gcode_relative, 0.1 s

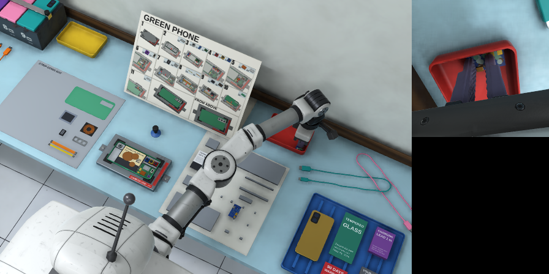R 920 -206 14, -1 0 -100, -100 -2 1, 14. Base. Camera -81 -310 1627, 46 21 -86, 47 -88 4

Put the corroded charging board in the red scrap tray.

G91 G1 X0.0 Y-0.2 Z5.6
